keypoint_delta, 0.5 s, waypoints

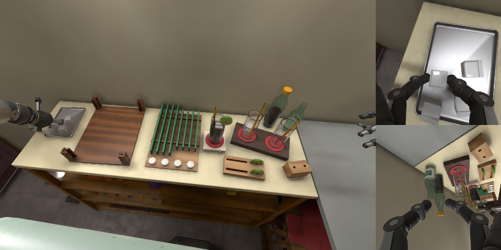R 606 480 393, -55 72 43, -62 1 -79, 23, tips 0 -21 145, 23 102 129, 0 20 147, -23 101 130. L -654 693 549, -13 86 49, 99 9 10, 26, tips 0 23 145, 23 -102 129, 0 -21 147, -23 -102 129. Base. Head 8 52. Camera 721, 0 79 61, 100 0 0

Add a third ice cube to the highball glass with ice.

R500500500503500503497500496t500499500i500500500m500501500r500502499 L500500500483499498517502502t500490496i500510509m500517494r500510509 B500500500 E501500
